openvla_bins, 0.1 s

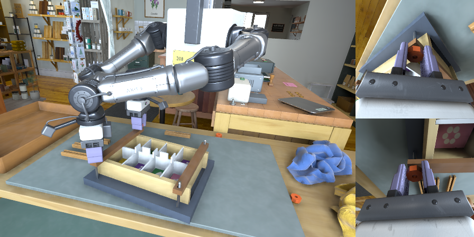R -145 22 787, -5 92 39, -22 37 -90, 26. L -231 101 586, -5 92 39, -30 -38 87, 26. Base. Camera 454, 6 -92 -39

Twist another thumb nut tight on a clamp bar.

128 128 128 128 128 128 112 128 128 128 128 128 128 112 128 128 128
